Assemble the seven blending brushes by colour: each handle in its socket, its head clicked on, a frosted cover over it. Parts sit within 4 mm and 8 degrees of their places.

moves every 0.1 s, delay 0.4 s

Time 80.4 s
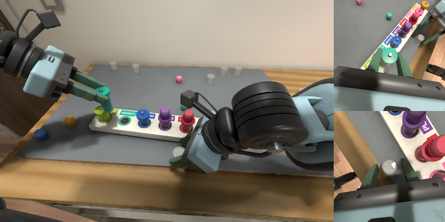C545 R507583292455586522544500590054e606549272 L465555316567571521531500405035e365543271 E510546

R500500500 L500522500
L500522500
L499517500
L500512500
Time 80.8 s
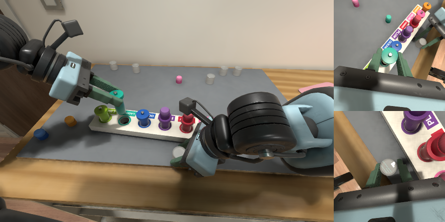C545 R507586292456587522544500590035e606550272 L469559318567571522531500405035e367543273 E510546

L500511500
L500511500
L500512500
L500511500
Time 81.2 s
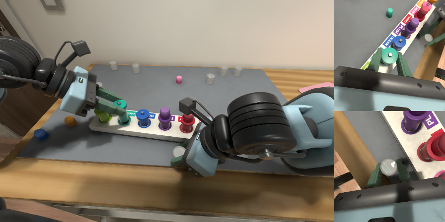C545 R507586292456587522544500590034e606551272 L469567318567571522531500405035e365546271 E510546

L500508500
L500505500
L500503500
hold
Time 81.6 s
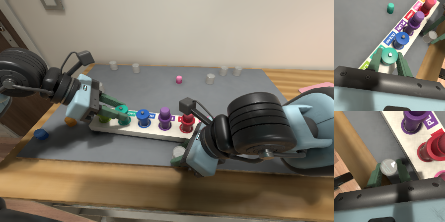C545 R507586292456587522544500590034e606551272 L469572318567571522531500405035e365548271 E510546

L500502500500500500500
hold
L500502500500500500514
hold
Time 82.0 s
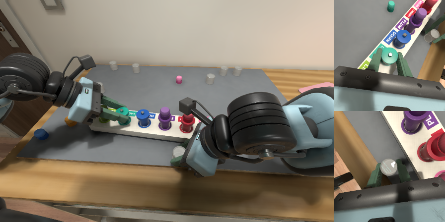C545 R507586292456587522544500590034e606551272 L469574318567571522531500405035e365548270 E510546

hold
hold
R500499500 L500499500
R500494500 L498493499500499501500
R500488500 L494486499499498502500
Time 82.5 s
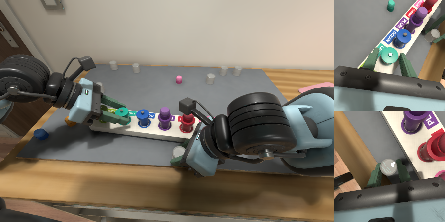C545 R507586292456587522544500590034e606551272 L469574318567570522531500405049e365548270 E510546

R500478501e500484502 L482480497498497503500
R500468503e498478503 L467477495498495504496
R499462507e496477504 L456482493498495504500
R498463511e496479504 L451490492498495504500
R498467518499500501500e493481504 L449497493497494505500
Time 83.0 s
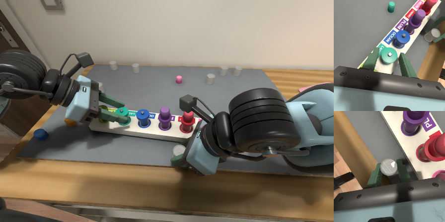C545 R507582292455587522544500590034e606547272 L467570317566572523533500405049e363546269 E510546

R497471525e491485505 L448500492497494505500
R497478529 L448503493497494505500
R496485528 L448505493498494505500
R497493521 L448509493498495506500
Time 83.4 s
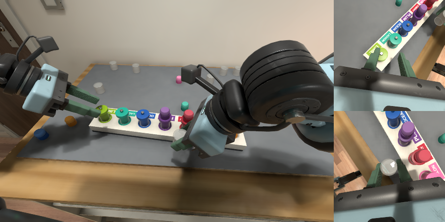C545 R506566296455587522544500590034e604538274 L448564314559577525540499408045e356540252 E510546

R499498513 L449512493497495506500e496494464
R500501507 L458519493497495505500e498497470
L468524495498495504500
L480524497498496503500
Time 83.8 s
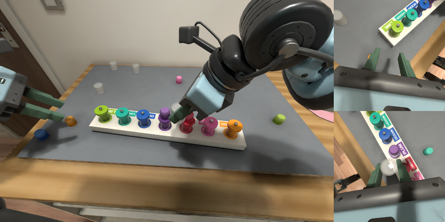C545 R505558308455587521544501590034e599535276 L425565311551581528548499412045e352535233 E510546

L492517499499497502500
L499510500
hold
hold
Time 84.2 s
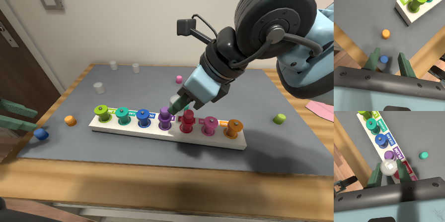C545 R505558310455587522544501590034e599535277 L409572308544585528554500416045e351534224 E510546

hold
hold
hold
L500499499
